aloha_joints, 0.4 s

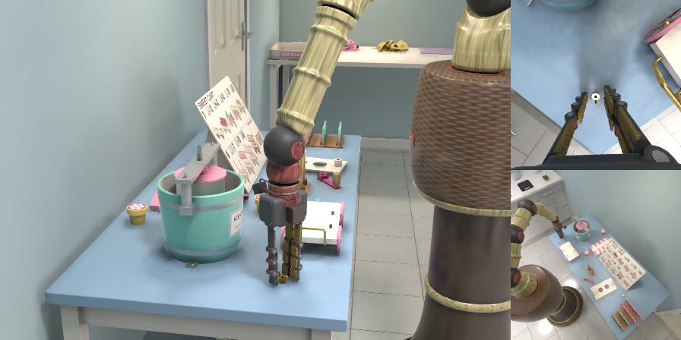R joints -41 67 14 69 0 29 -90, 543 446 24, 0 0 -100, -75 -66 0, 34. Torso joints 399. Base. Camera 543 1639 662, 4 -94 -33, -100 -5 0
[-0.716, 1.177, 0.246, 1.212, -0.005, 0.498, -1.576, 0.26, 0.399, 0.000, 0.000, 0.000]

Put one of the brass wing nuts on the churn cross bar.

[-0.716, 1.185, 0.244, 1.203, -0.005, 0.504, -1.576, 0.00, 0.399, 0.000, 0.000, 0.000]
